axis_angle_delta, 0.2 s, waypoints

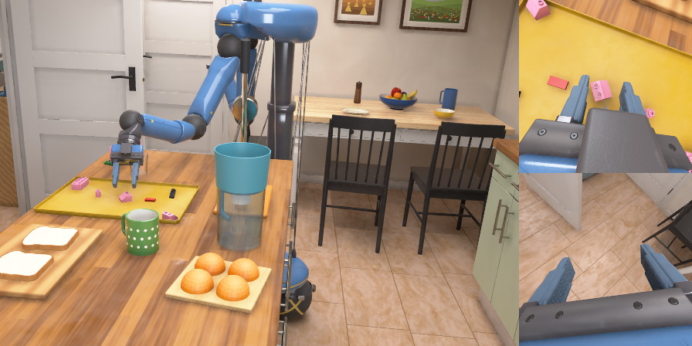R 311 -541 100, 43 -60 -68, -54 -77 34, 94. L 297 859 57, -13 72 -68, 98 19 1, 46. Base. Camera -237 2289 599, 8 -95 -32, -99 -10 5

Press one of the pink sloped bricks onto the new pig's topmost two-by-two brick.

right position: 0.0 0.0 0.0
left position: -0.3 0.2 -0.1; rotation: 0.05 0.02 -1.00 14.7
base: 0.0 0.0 0.0
